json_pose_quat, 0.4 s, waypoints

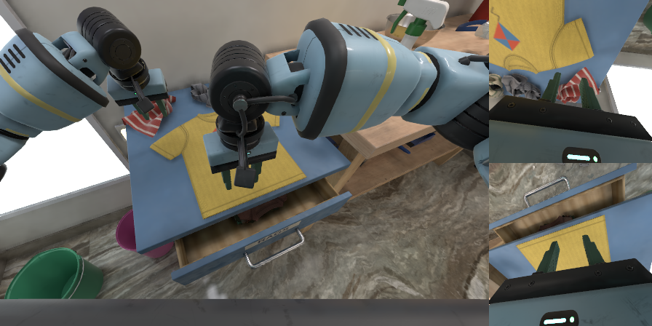R 421 6 241, 0 0 -100, -30 95 0, 45. L 632 243 245, 30 8 -95, -28 96 -1, 37. Base. Head 0 52. Camera 208 0 567, 62 0 -79, 0 -100 0
{"right": {"position": [0.421, 0.006, 0.241], "rotation": [0.001, -0.153, 0.988, 0.001], "gripper": 0.045}, "left": {"position": [0.632, 0.243, 0.245], "rotation": [0.158, -0.141, 0.977, 0.019], "gripper": 0.037}, "base": [0.000, 0.000, 0.000], "head": [0.000, 0.906]}

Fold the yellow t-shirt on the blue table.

{"right": {"position": [0.416, 0.081, 0.172], "rotation": [0.001, -0.202, 0.979, 0.002], "gripper": 0.034}, "left": {"position": [0.630, 0.274, 0.168], "rotation": [0.107, -0.202, 0.973, 0.021]}}
